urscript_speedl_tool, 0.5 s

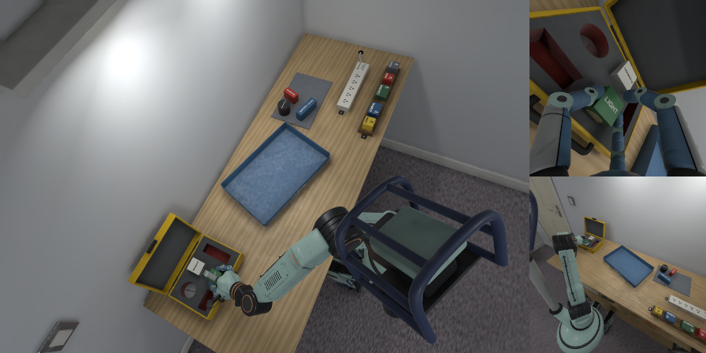R -354 1126 151, -75 53 39, 15 -44 88, 37, tips 0 -30 147, 15 8 143, -28 16 147. Base. Camera 2085, -13 90 43, 99 14 0

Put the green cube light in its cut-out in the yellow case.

speedl(in_tool([-0.015, -0.009, 0.013, 0.00, 0.00, 0.00]), a=5)
rq_move(215)
set_thumb([0.000, 0.000, 0.000])
set_index([0.000, 0.000, 0.000])
set_middle([0.000, 0.000, 0.000])
set_base([0.000, 0.000, 0.000])
